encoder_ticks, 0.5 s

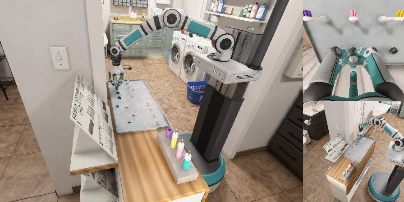R joints 25 67 62 0 51 -57, 677 -287 49, 0 0 -100, 85 52 0, 21, tips 0 -19 147, 17 -6 148, 11 15 147, -11 15 147, -18 -6 147. Torso joints 814. Base. Camera 902 851 632, -35 -77 -53, -93 37 9
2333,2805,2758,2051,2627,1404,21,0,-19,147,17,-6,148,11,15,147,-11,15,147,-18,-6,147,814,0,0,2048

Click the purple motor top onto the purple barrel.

2330,2783,2779,2051,2628,1408,16,0,9,129,-16,5,121,-12,-16,118,12,-15,118,18,7,118,814,0,0,2048
